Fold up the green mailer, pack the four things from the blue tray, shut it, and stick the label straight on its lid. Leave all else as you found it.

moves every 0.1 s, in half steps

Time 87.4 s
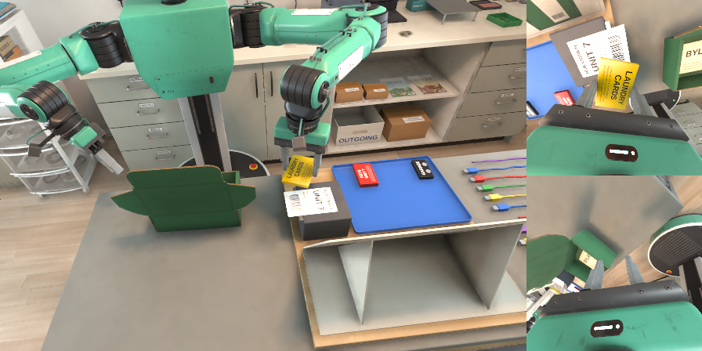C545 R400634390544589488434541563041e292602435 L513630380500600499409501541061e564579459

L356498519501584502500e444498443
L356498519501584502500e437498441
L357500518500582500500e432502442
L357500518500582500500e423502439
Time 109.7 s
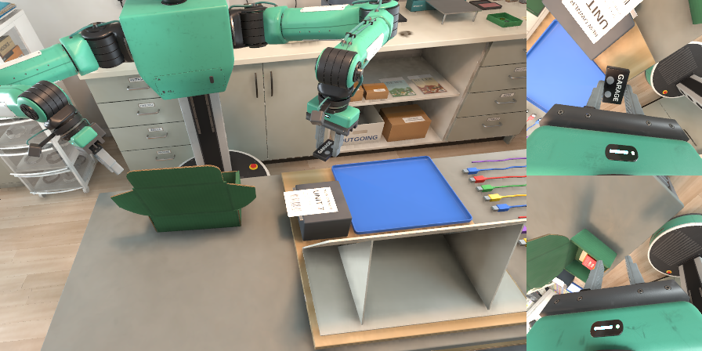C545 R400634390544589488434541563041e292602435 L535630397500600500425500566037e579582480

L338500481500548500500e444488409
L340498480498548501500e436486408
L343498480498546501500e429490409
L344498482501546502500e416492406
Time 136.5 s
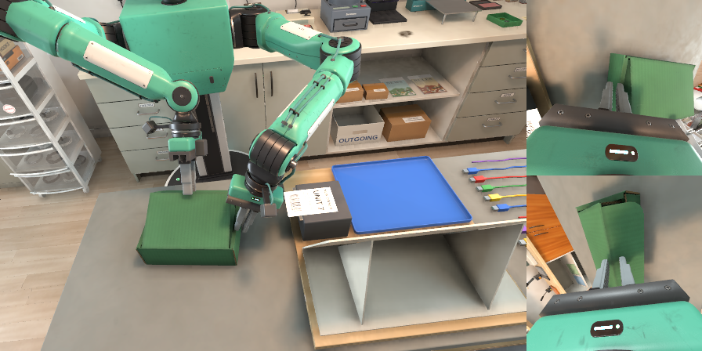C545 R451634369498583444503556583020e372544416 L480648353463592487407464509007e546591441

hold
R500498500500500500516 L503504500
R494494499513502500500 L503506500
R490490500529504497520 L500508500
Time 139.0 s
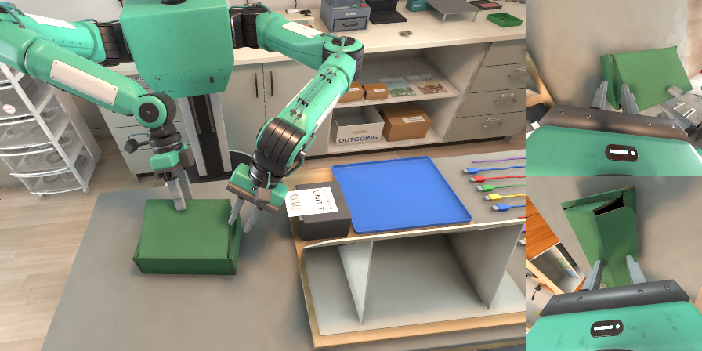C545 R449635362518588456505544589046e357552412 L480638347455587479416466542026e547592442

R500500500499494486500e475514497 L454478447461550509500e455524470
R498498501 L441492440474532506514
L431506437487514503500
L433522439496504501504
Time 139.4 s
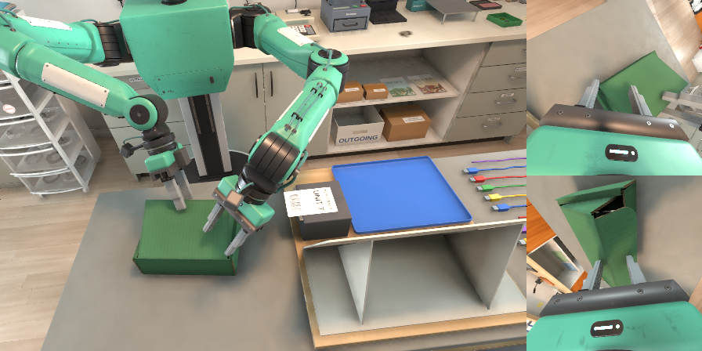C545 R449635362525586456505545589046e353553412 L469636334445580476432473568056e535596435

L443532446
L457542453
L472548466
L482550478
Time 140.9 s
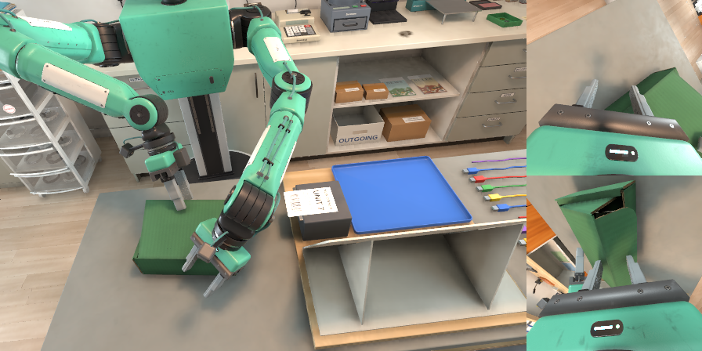C545 R449635362525586456505545589046e353553412 L458652323444579475432474568060e514605427

hold
hold
R500496500 L500502510
R500494500 L501506514e511502504
R501492502 L503504516e514498504
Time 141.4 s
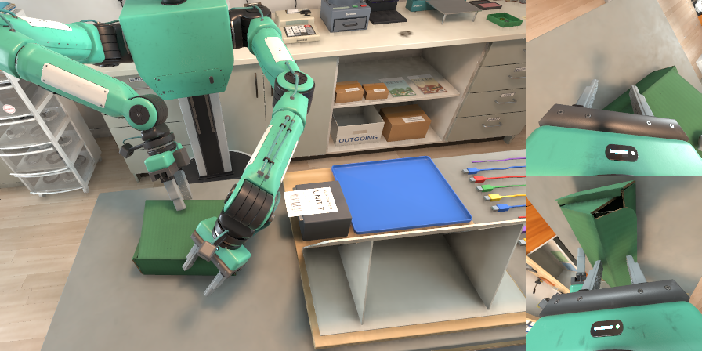C545 R449635362525586456505544589046e353553412 L458652324444579475432474568060e516605428

L502502519
R501498502 L500502523
L500502523
L499502524
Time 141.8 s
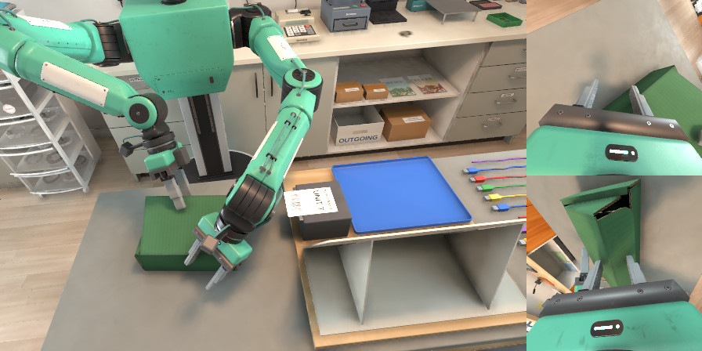C545 R449635362525586456505544590046e353553412 L459652327444579475432473568060e521605429

L500502523
L498502517
hold
hold
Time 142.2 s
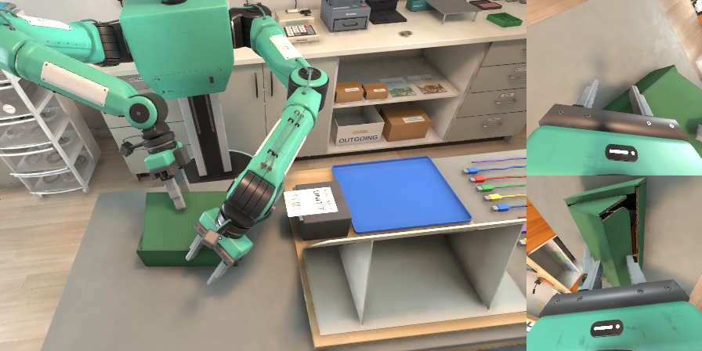C545 R449635362525586456505544590046e353553412 L459652330444579475432474568060e525605430

hold
R500504510497498500495 L499502511
R501508520497496500491 L498502517
R500510526497496500500 L499502521
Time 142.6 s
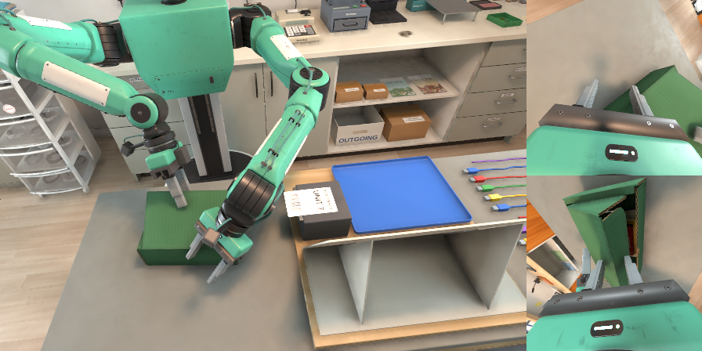C545 R449635363525586456504545589038e353553412 L459652330444579475432473568060e526605431

R500510526497498500497 L501502520
R501510527496498501500 L499502518
R501510527496500501496 L501500517
R501510527497500500500 L499498518
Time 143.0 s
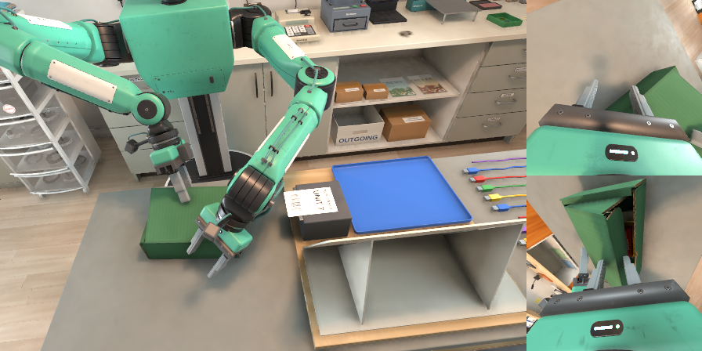C545 R450637368526585454503547588034e353552413 L459653334444579475432473568060e530605433

R499512527499500498513 L501496517
R497516525506500501500
R495518522516500500506e499510496 L499494506
R496520521530500499500 L500476497
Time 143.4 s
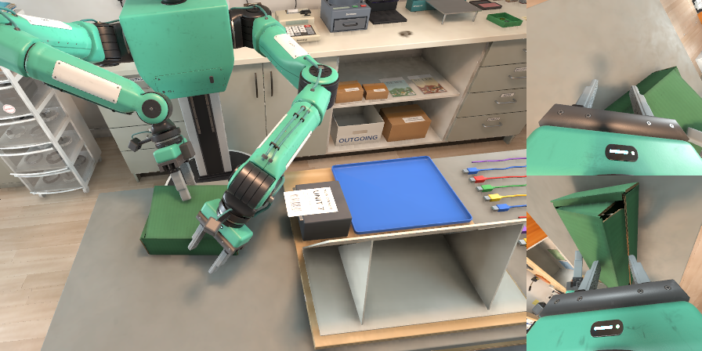C545 R449641374526586457503544590054e353552413 L459652336444579475432474568060e532605434

R497516518543500499500 L505454496
R500512516548500499500 L525442508e516470507
R500512513547500498500 L550444527e545468520
R502520509541500500500 L570446539
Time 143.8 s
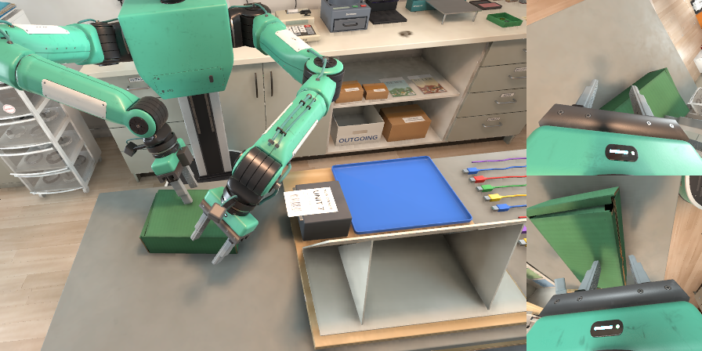C545 R449643376527595485503515599054e350560409 L464642338445579475432474568060e537599436

R502526506531500503503 L576452546500498500497
R501516502517500502500 L580452554499490498500
R500504503 L580456564499478498497e588470568
R497486503e500500500 L580460574499464498500
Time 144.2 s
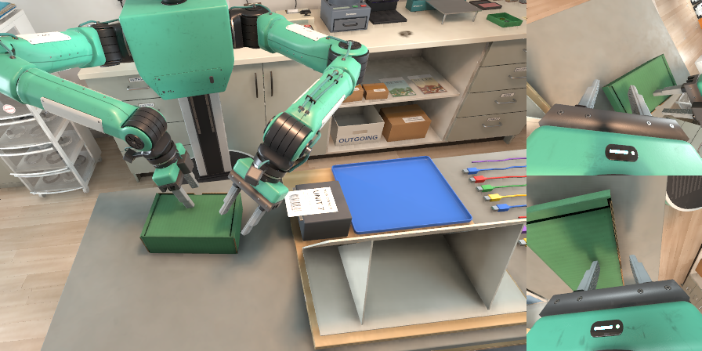C545 R449646377526597498503501600057e351567407 L478634347447580472428475565055e554594447

R487464500 L578462581497452500497e593464592
R459446494 L573462585496446498500e582466596
R424446492500498500497 L568470581497448500500e565474587
R397452488493488498500 L554472567497458500500e545476569
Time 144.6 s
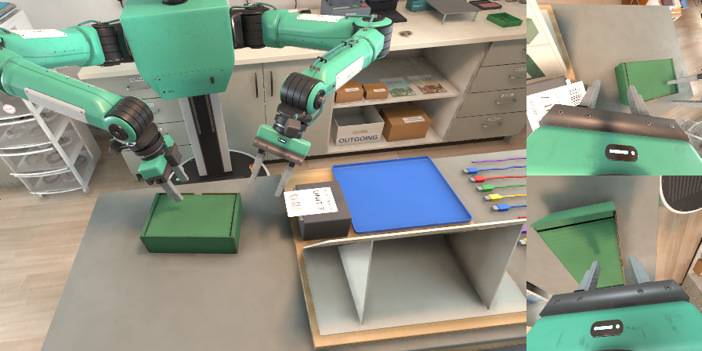C545 R441637376526597499503501600054e343563410 L497626365462579451409477533052e572586467

R387460488486474496495 L540478550498466501494e530486550
R388480492477456493500 L525486531502468512500e520498535
R396492499467440491495 L515488519502464524493e518502532
R404504503461432490500 L513488516500454538500
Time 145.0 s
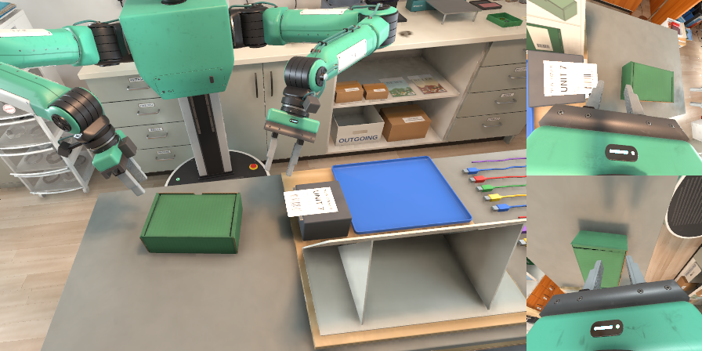C545 R419632374532594491475517595044e319565419 L503623372469576442405469510039e578584477

R411506505463432489497 L514488520499444547500
R427504505467442491500 L514496520499440552500
R444504504474454493500 L513508516499438552497
R470502501485474497500 L511518514499438552500
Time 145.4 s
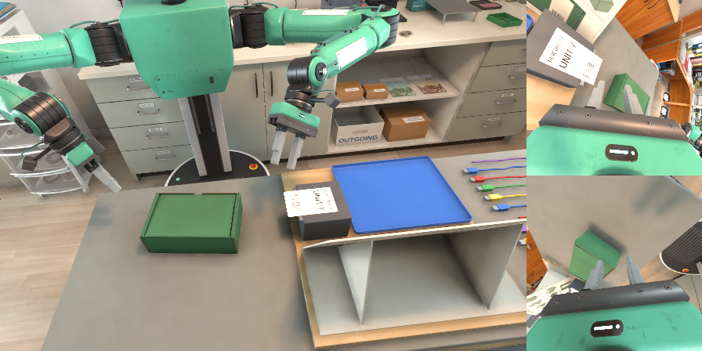C545 R404633375542590485444539573041e300576430 L506622375471566431421442478036e582589486

R490500500 L511522514498438555500
L510524512498438555500
L512526511499440552500
L508522509500448544500e500530497
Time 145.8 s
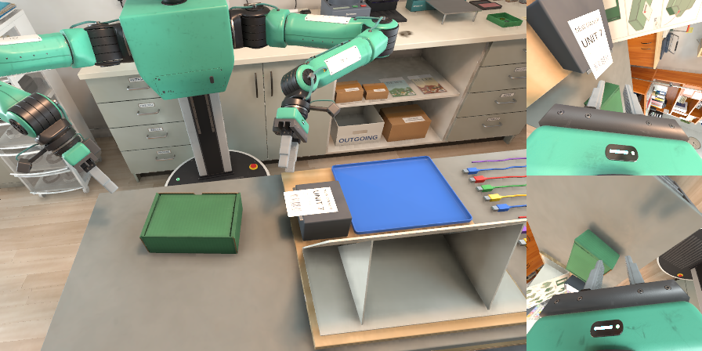C545 R402634375544589484439542567041e299577431 L508627378483555419471418451036e584598489

Re503496497 L505516509499460534500
L502506506498476520500
hold
L500502503
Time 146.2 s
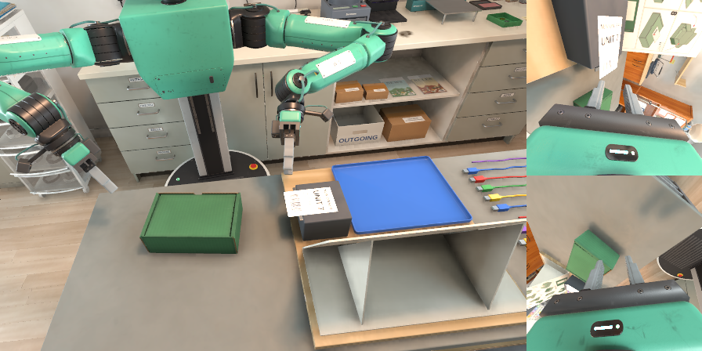C545 R402634375544589484439542567041e299576431 L509630379490553415494415448036e584600488

hold
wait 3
L500498500
hold
hold
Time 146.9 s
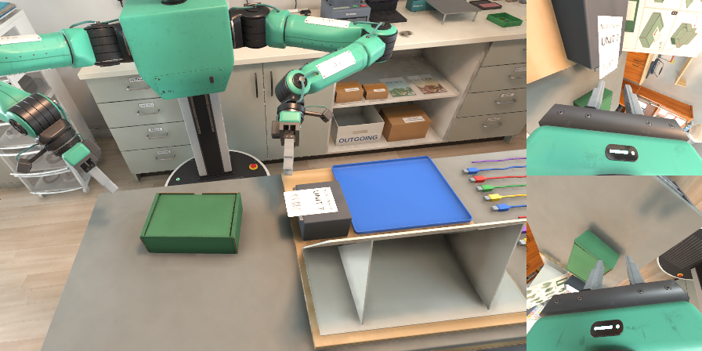C545 R402634375544589484439542567041e299576431 L509630379490553416494415448036e583600488

hold
L495518507500502500500
L492538506500502500497
L492544496500502500500
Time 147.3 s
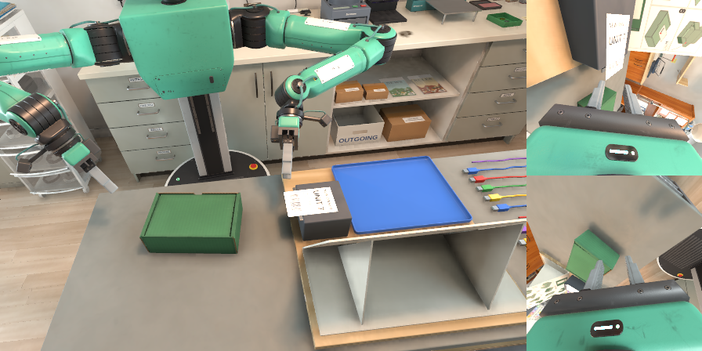C545 R402634375544589484439542567041e299576431 L508635379489553416493415448033e583602488

L495536484500502500496
L497524477
L497512474500500500497
L494506474
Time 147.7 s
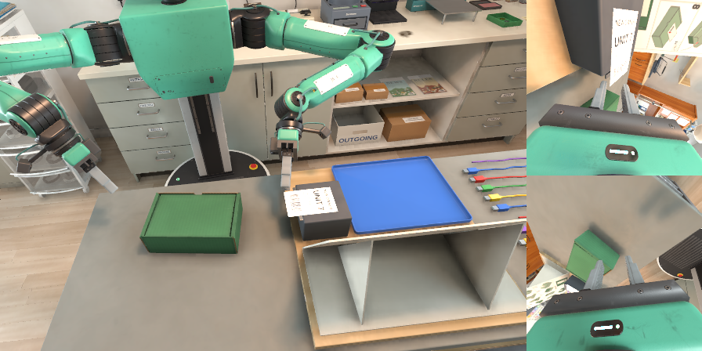C545 R402634375544589484439542567041e299576431 L507640374488553416493415448028e582605485

L496506475500500500472
L497500484
L499494496
L502494499
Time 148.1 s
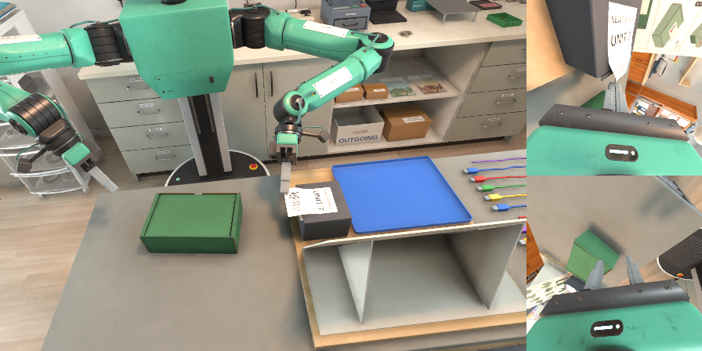C545 R402634375544589484439542567041e299576431 L506640371489553416493415448000e580606482

hold
hold
L500484500
L501466502
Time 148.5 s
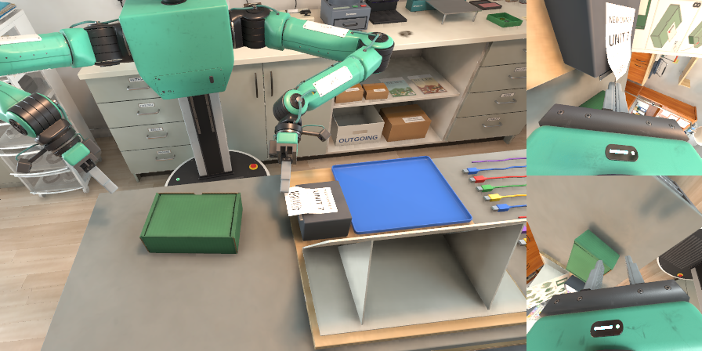C545 R402634375544589484439542567041e299576431 L507638371489553416493415447000e580605482

L500442503
L495428507500506500500e505462503
Re503498497 L472434510500528500500
L449450513500550500500
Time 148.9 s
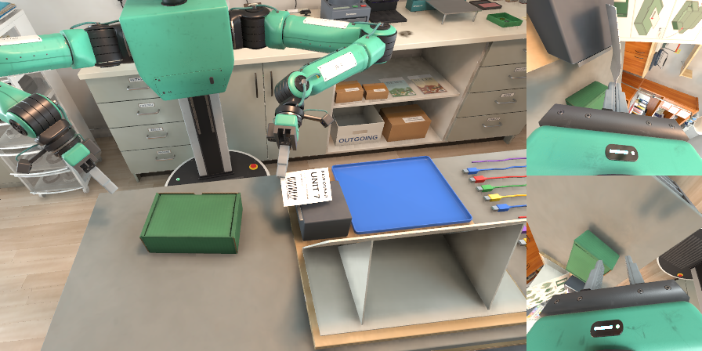C545 R402634375544589484439542567041e299576431 L503626372478553418487415449000e581599483

L435472512500564500500
L432494511500568500500
L432500508500568500500
L432500508500566500500
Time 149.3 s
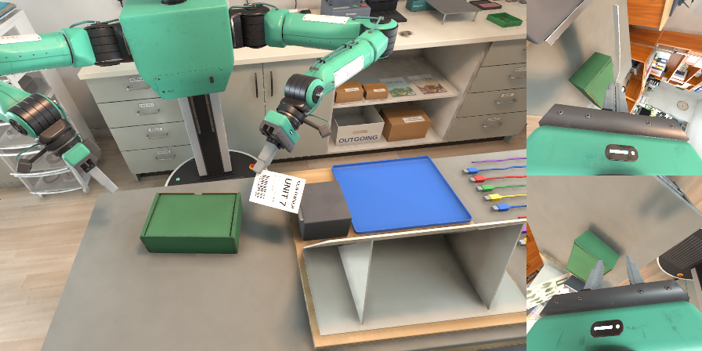C545 R402634375544589484439542567041e299576431 L489624374444554437464416460000e581594481

L431498510499566498500
R500498503500498500497 L428500512498570501500
R516496495501492504500 L425500512498574501500
R539494484500486510500 L423500513498574501500
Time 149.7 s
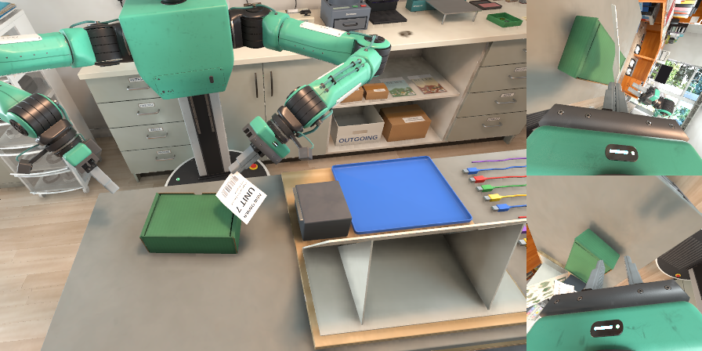C545 R403634374543589485437541566038e300575430 L477624375422553466451415479000e574602469

R565492473499476518500 L425500512498572501500
R584492463500468526495 L428502512500572500500
R600490458501462530500e646470420 L435514512499566506500
R607488455500460531496e661472429 L444534510500556510500
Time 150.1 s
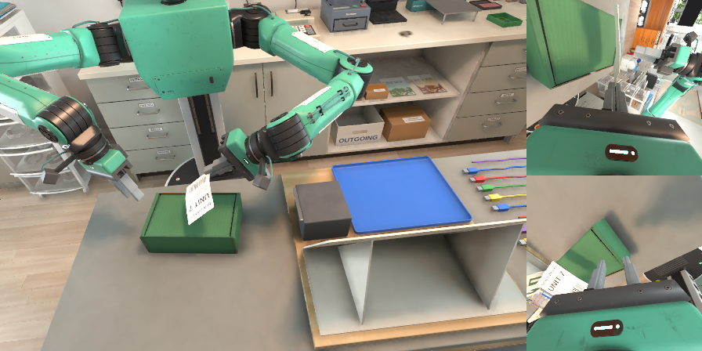C545 R419632367530595494419529551033e322570416 L462626377415552508448414505000e558609451

R609486453497458531500e671480441 L465550508501536514500
R609486453497458531500e677492455 L484554505503516516500e469546487
R604494457498460530500e677504468 L499552506502504512500e490538500
R597504461500464528500 L501540504
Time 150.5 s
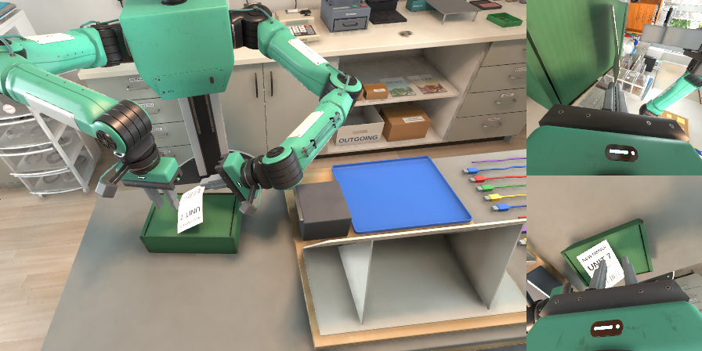C545 R444630356506600500402506520029e358567406 L457638378413542524459409512000e550618447

R564524471498476520500 L499532506
R527544486499488508497 L498526504500498500500
R499540496 L497518503
hold
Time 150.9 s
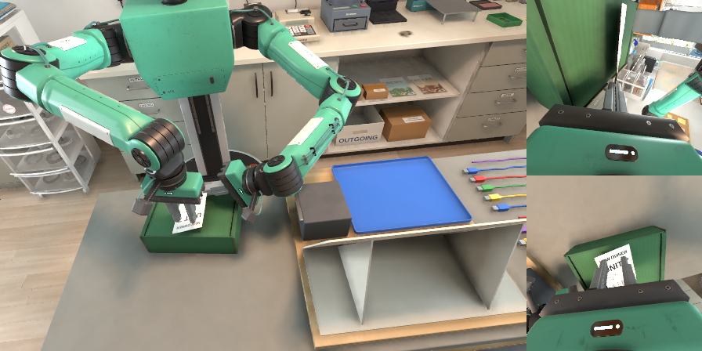C545 R450638353500600500401500512026e374572404 L457643378412542523460409511000e550621448

hold
hold
L500498503
hold
